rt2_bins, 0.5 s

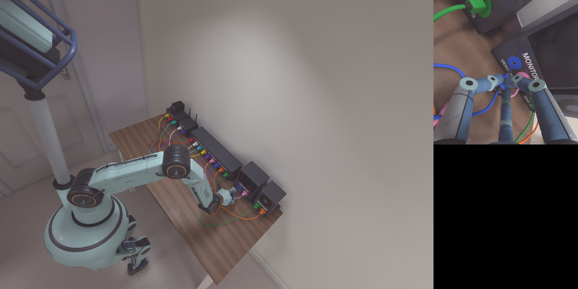R 584 -313 857, 88 -2 -48, 22 -87 44, 5, tips 0 -13 145, 4 2 142, -12 8 145. Base. Camera -31 -554 1889, 56 41 -72, 72 -67 18

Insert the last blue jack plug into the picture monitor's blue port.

0 138 129 129 128 134 126 255 128 128 127 128 128 128 127 129 129 128 128 128
